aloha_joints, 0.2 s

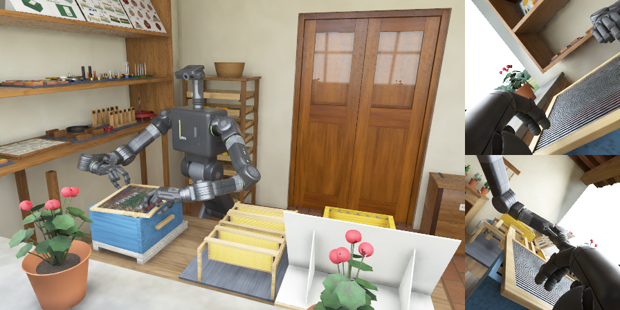R joints 51 20 -35 65 114 -86 -77, 487 -33 215, -14 60 -78, -18 76 62, 41, tips 15 19 124, 24 75 125, 6 75 125, -10 40 66, -22 39 59. L joints 38 46 -23 72 118 -59 -70, 570 278 215, 34 -53 -78, -43 65 -63, 42, tips 14 -18 124, 24 -75 125, 6 -76 125, -10 -40 65, -22 -39 59. Torso joints 384. Base. Camera 1368 1242 785, -78 -57 -27, -59 81 1
[0.660, 0.797, -0.406, 1.254, 2.057, -1.027, -1.230, 0.44, 0.014, -0.018, 0.124, 0.024, -0.075, 0.125, 0.006, -0.076, 0.125, -0.010, -0.040, 0.065, -0.022, -0.039, 0.059, 0.883, 0.345, -0.619, 1.130, 1.982, -1.494, -1.346, 0.43, 0.015, 0.019, 0.124, 0.024, 0.075, 0.125, 0.006, 0.075, 0.125, -0.010, 0.040, 0.066, -0.022, 0.039, 0.059, 0.384, 0.000, 0.000, 0.000]

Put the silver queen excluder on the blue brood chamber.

[0.668, 0.804, -0.409, 1.262, 2.049, -1.025, -1.210, 0.44, 0.015, -0.018, 0.124, 0.024, -0.076, 0.125, 0.006, -0.076, 0.125, -0.010, -0.040, 0.066, -0.022, -0.039, 0.059, 0.885, 0.347, -0.617, 1.143, 1.982, -1.493, -1.332, 0.44, 0.015, 0.019, 0.124, 0.024, 0.076, 0.125, 0.006, 0.076, 0.125, -0.010, 0.040, 0.065, -0.021, 0.039, 0.059, 0.384, 0.000, 0.000, 0.000]
